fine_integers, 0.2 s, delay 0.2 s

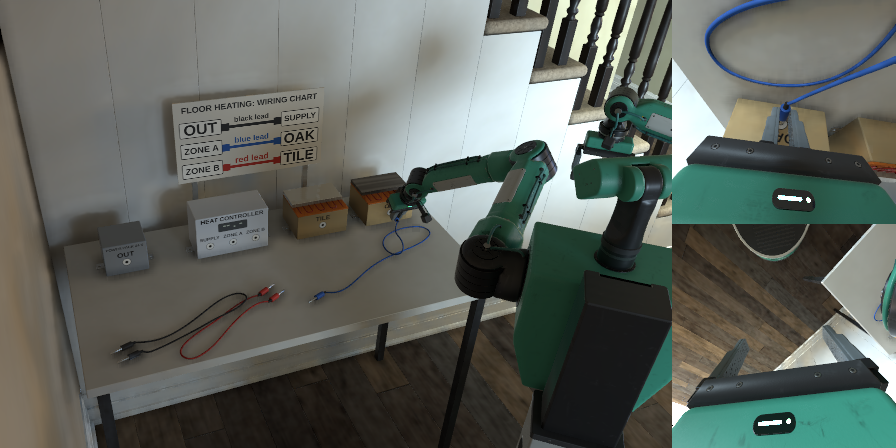R 501 4 393, 0 0 -100, 0 100 0, 110. L 660 533 52, 38 32 -87, -63 77 0, 14. Base. Camera -1143 284 1226, 80 20 -56, 28 -96 6
50128,447,39327,-7,-31392,11,11000,65988,53314,5167,-8910,24915,2408,1373,0,0,0

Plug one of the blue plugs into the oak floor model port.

50085,396,39354,-6,-31399,12,11000,67963,54929,5272,-8912,24892,2423,0,-24,-22,-1
